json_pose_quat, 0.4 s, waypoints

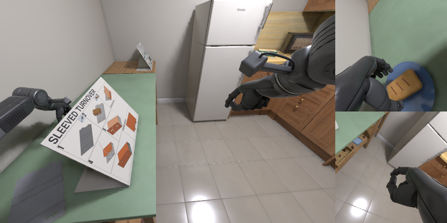R 431 -207 1068, 0 0 -100, 100 0 0, 0, tips 33 78 94, 29 110 121, 5 40 64, -10 38 59, -22 38 55. L 669 551 861, -3 14 -99, -98 -18 0, 70, tips 15 -4 124, 21 -89 126, 4 -90 125, -12 -90 122, -27 -92 108. Base. Camera 164 1 1287, 80 0 -60, 0 -100 0
{"right": {"position": [0.431, -0.207, 1.068], "rotation": [0.001, -0.707, -0.707, 0.001], "gripper": 0.000, "thumb": [0.033, 0.078, 0.094], "index": [0.029, 0.110, 0.121], "middle": [0.005, 0.040, 0.064], "ring": [-0.010, 0.038, 0.059], "little": [-0.022, 0.038, 0.055]}, "left": {"position": [0.669, 0.551, 0.861], "rotation": [0.046, -0.765, 0.640, 0.055], "gripper": 0.070, "thumb": [0.015, -0.004, 0.124], "index": [0.021, -0.089, 0.126], "middle": [0.004, -0.090, 0.125], "ring": [-0.012, -0.090, 0.122], "little": [-0.027, -0.092, 0.108]}, "base": [0.000, 0.000, 0.000]}

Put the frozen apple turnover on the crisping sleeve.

{"right": {"position": [0.431, -0.207, 1.069], "little": [-0.022, 0.037, 0.055]}, "left": {"position": [0.668, 0.553, 0.826], "rotation": [0.046, -0.765, 0.640, 0.054], "index": [0.021, -0.090, 0.125]}}
